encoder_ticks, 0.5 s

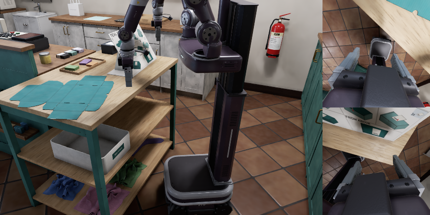R joints 60 19 19 108 0 33 -60, 237 -502 186, 0 1 -100, 0 -100 -1, 94. L joints -7 25 26 103 0 26 7, 419 143 134, 0 0 -100, 0 -100 0, 94. Torso joints 824. Base. Camera 344 1271 602, -6 -87 -49, -100 7 0
2731,2269,2269,3275,2047,2428,1366,94,1971,2331,2340,3223,2047,2346,2125,94,824,0,0,2048

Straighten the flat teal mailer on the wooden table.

2729,2267,2270,3276,2046,2428,1368,94,1973,2333,2341,3222,2048,2345,2122,94,824,50,76,1966
